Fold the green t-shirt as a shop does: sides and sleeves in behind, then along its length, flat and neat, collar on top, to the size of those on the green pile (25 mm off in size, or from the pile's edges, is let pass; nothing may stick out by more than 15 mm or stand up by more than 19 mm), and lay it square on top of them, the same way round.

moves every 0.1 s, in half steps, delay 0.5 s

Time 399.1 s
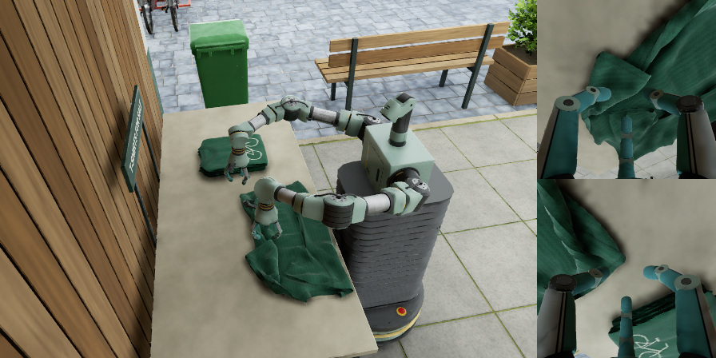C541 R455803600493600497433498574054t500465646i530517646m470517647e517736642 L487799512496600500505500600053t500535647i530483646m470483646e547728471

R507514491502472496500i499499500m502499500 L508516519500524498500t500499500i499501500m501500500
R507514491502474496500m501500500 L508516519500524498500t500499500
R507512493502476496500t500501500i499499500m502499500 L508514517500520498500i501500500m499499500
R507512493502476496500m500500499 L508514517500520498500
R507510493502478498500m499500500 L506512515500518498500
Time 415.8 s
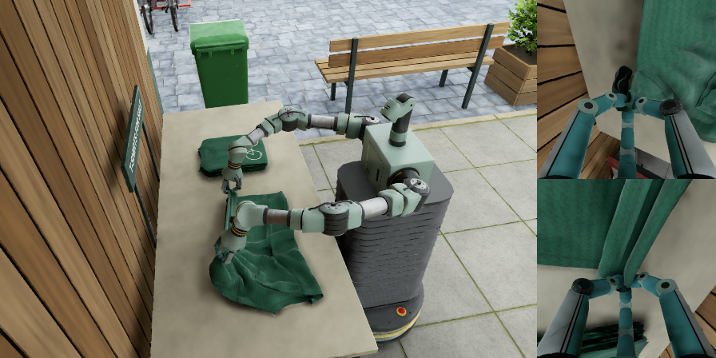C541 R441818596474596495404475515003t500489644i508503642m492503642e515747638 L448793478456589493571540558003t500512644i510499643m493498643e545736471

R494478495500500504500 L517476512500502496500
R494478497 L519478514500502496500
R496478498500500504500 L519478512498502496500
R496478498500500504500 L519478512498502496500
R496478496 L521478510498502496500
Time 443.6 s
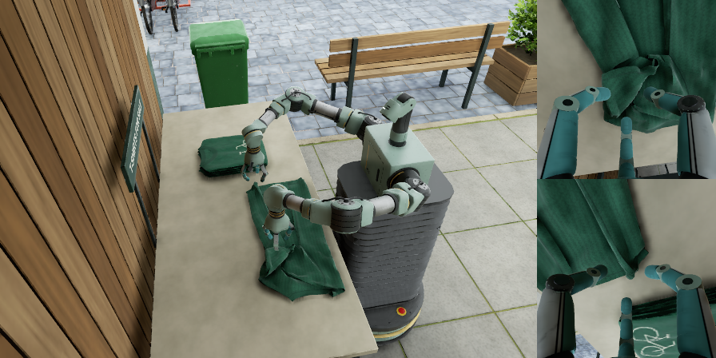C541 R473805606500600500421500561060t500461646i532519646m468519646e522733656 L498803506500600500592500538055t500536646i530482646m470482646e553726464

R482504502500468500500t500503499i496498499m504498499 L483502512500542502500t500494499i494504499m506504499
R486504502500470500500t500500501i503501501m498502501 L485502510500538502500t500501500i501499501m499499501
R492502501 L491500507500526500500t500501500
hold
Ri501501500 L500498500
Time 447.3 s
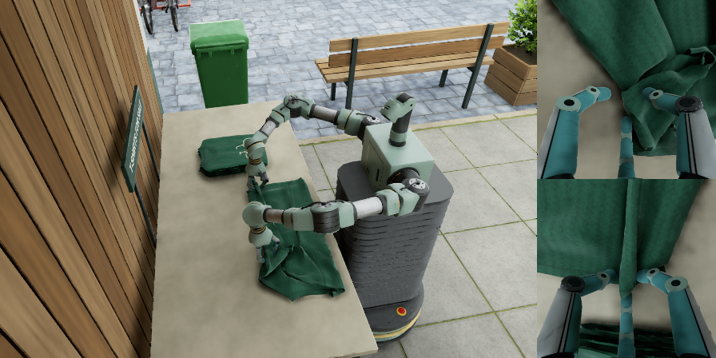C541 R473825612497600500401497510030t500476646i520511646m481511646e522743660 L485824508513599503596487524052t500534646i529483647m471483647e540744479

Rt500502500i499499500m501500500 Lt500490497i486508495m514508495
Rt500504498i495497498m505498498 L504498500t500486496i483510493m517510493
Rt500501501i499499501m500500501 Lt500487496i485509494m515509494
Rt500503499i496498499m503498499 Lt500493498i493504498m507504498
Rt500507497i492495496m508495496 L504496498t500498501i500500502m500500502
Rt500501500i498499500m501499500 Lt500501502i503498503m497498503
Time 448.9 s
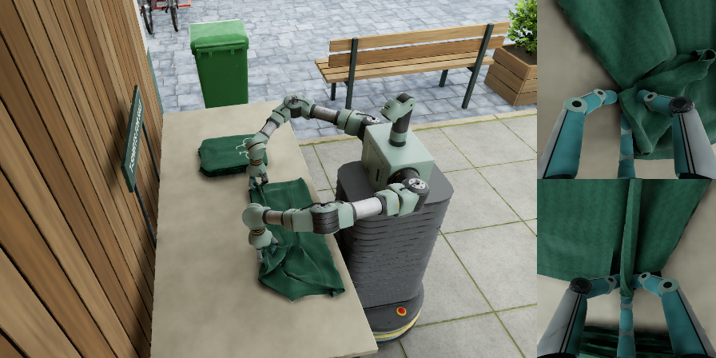C541 R474827612496600500400496509006t500488643i509505642m491505642e522744661 L485825508513599504595486527035t500526646i522487646m478487646e539745479

Rt500499500m498501501 Lt500496499i495503498m505503498
Ri502501501 L506496501t500495499i494504498m506504498
Rt500502499i498499499m503499499 Lt500497499i497502499m503502499
Rt500505498i493496497m507496497 Lt500499501i499500501m500500501
Rt500508497i489494495m511494495 Li502498502
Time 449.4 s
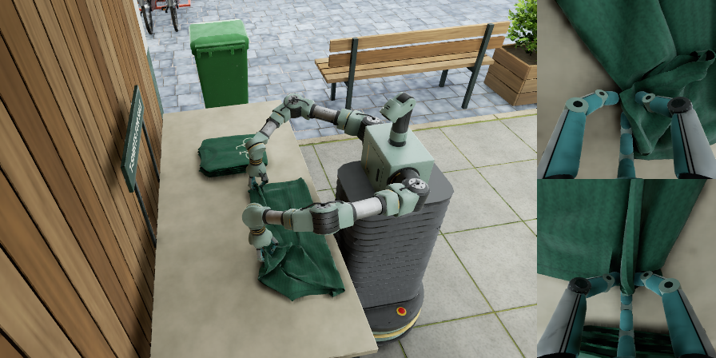C541 R473826612496600500400496509017t500483646i514508646m486508646e522744660 L485826508513599504595486527023t500521645i517491644m484490644e539745479

Lt500502501i503498502m497498502
Rt500506498i492495496m507496496 Lt500501501
L504498498t500502501i503499502m498499502
Rt500506498i492496496m507496496 Lt500503501i504498502m496498502
Rt500507497i490494495m509495495 L506498499t500497499i497502499m503502499
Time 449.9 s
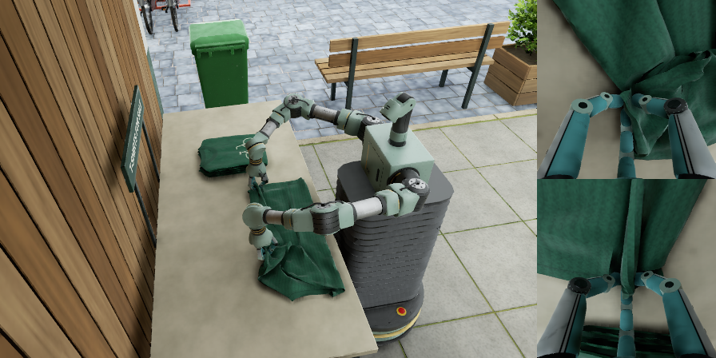C541 R473826612496600500400496509012t500485645i512507645m489507645e522744660 L485825508513599504595486527014t500517644i512493643m488493643e540745479

Lt500492497i490506495m510506495
Ri491495496m508496496 L506496501t500490496i487507494m513507494
Rt500505498i493496496m507497497 Li492505496m508505496
Rt500504499i494497497m505498498 Lt500498500i498501500m502501500
Rt500503499i496498498m504498498 Lt500500501i501500502m498500502
Rt500506498i492495496m508496496 Lt500497499i497502499m502502499
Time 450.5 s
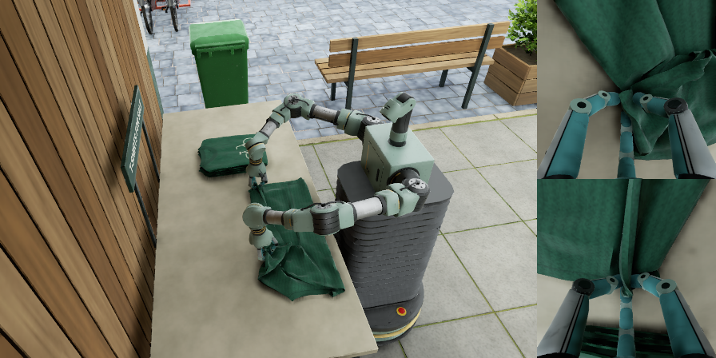C541 R473826612496600500400496509004t500489644i508505644m492504643e522744660 L486825508513599504595486527018t500518645i514492645m486492645e540745479

Rt500506497 Lt500497499i497502499m503502499
R502496498t500511494i486492491m513493491 Lt500492497i492505496m508505496
Rt500512494i484491490m515492490 L506496499t500490496i490506494m510506494
Rt500517490i478487484m521488484 Lt500483491i482511487m518511487
Rt500519488i476486481m523487482 L506496499t500481489i480513484m520513484
Lt500482490i481512485m519512486
Ri477486482 Lt500483491i482512487m517511487
Ri476486482 L504498500t500484491i484511487
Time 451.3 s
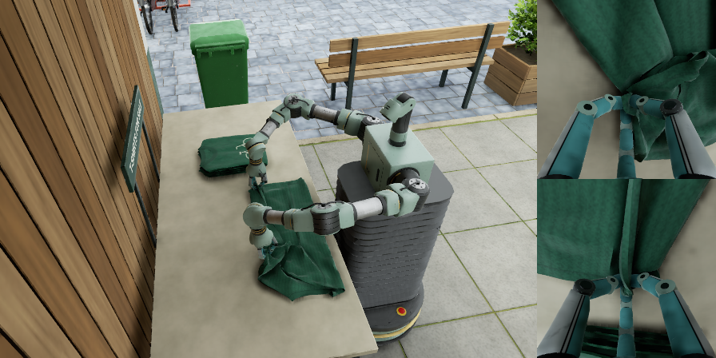C541 R473826612496600500400496509003t500490645i508505644m492504644e522744660 L486825508513599504595486527003t500512644i507495643m493495643e540745478

Rt500521487i473484478m526485479 Lt500479487i477515481m522515481
Rt500522486i473484477m526485478 L506498501t500478486i476516479m524516479
Lt500477485i476516478
L506496501
hold
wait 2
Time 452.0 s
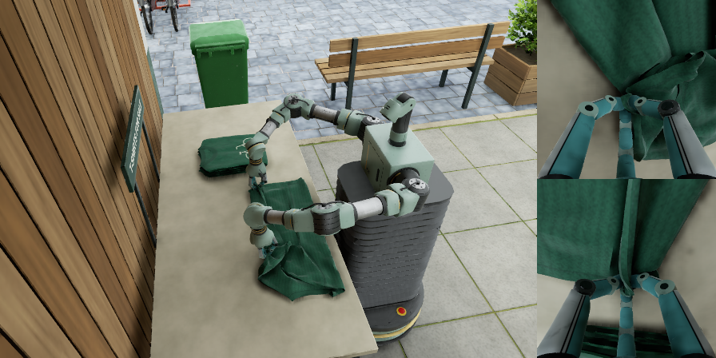C541 R473826612496600500400496509002t500490644i508505644m493504644e522744660 L486825508513599504595486527001t500511645i505495643m495495643e540744478

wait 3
R500494500 L502490496500498502500
R500492500 L503482494500498504500
R500488500500500498500 L503474492499496506500
R500486500 L503470490497496506500
R498484500 L501466488497494508500
R498484500500500498500 L499462488497494508500
R498482500 L502458486497492510500
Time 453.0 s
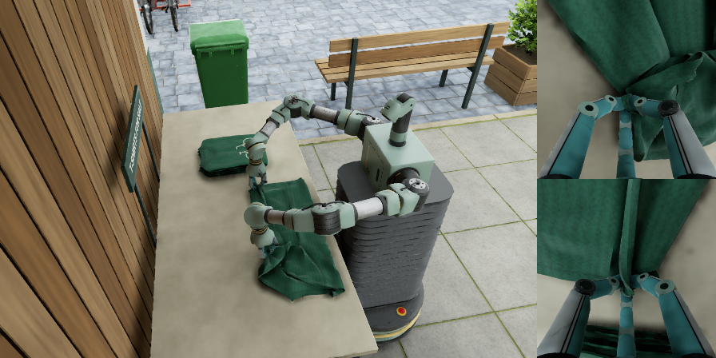C541 R473826612496600500400496509002t500490644i508505644m493504644e522744660 L487825508513599504595486527001t500511645i505495643m495495643e540744477

R498480500500500498500 L502456484497492510500
R498480498500500498500 L500452484497492512500
R496480498 L500452484497492510500
R496480498500500498500 L500448482497490510500
R496478500 L500448482497490510500
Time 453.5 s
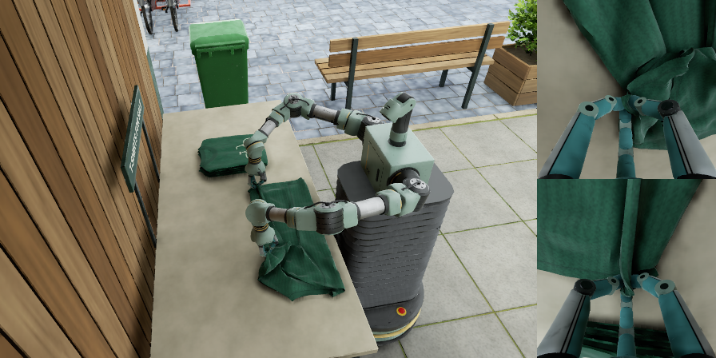C541 R472824612498600500400498509002t500491644i508505644m493504644e522743660 L486819506509600503595491530001t500511645i505495643m495495643e542740475

R496478500 L500446482497490510500
R496478500 L500446480499492508500
R496478500 L498444480499492508500
R496478498500500502500 L498446480499492508500
R494478497 L498446482499490508500
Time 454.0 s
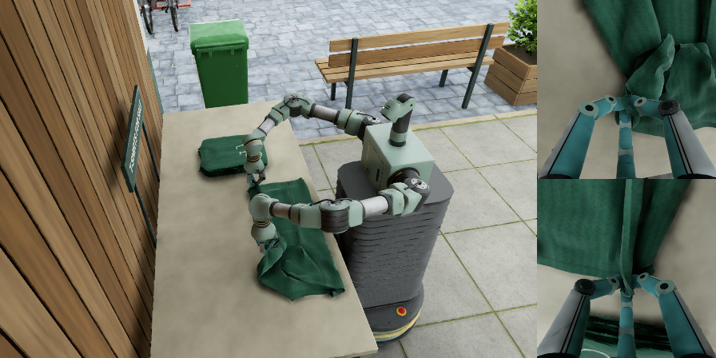C541 R471821612499600500400499509002t500490644i508505644m493504644e522741659 L486811503502600501593498535001t500510645i505495643m495495643e546734471

R494478497 L498446480499490506500
R494480499500500502500 L498446482499490506500
R494480499 L498448482499492506500
R494482499500500502500 L498452482499492508500
R494482497 L498454482499492508500
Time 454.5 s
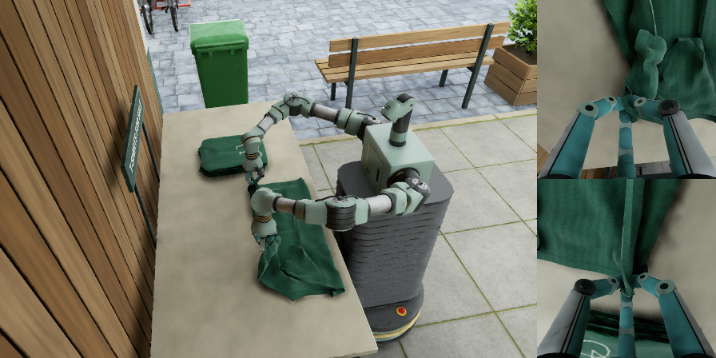C541 R470817612499600500400499509002t500491644i508505644m493504644e522739658 L485801499496600500591504541001t500510645i505495643m495495643e549728468

R494482497500500502500 L500456484
R496482498 L500458484499494506500
R496484500500500502500 L500462486500494504500
R496486500 L500464486500494504500
R496486500 L499468488500494504500
